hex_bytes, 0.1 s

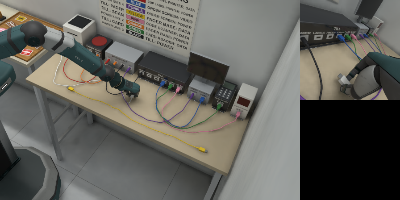R -17 1160 1082, 2 97 24, 100 0 -8, 4, tips 16 34 124, 15 61 126, 7 45 63. Base. Camera 2039, 5 74 67, 100 -6 0

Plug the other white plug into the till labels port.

7F9802824800800800FFF800800800800800800800800800800800800
